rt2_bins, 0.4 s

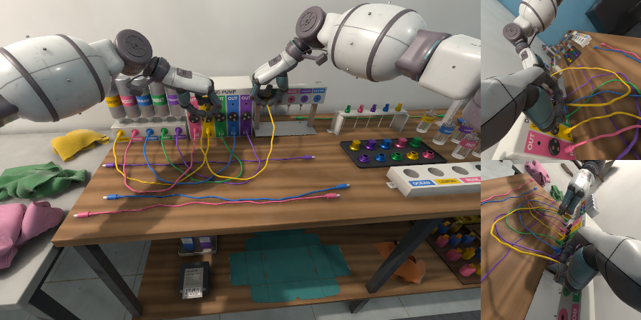R 949 -153 940, 18 -2 -98, 5 100 -2, 0, tips 26 48 134, 27 69 137, 9 54 88. L 891 46 939, 26 -22 -94, -3 97 -24, 0, tips 24 -50 135, 31 -66 137, 9 -56 79. Base. Head -5 38. Camera 258 -7 1250, 79 -6 -62, -8 -100 0

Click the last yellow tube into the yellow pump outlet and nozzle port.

0 129 128 128 128 128 128 255 129 130 127 129 126 126 128 128 126 128 130 128 128 128 131 255 128 128 128 128 128 128 128 128 128 128 128 128 128 128
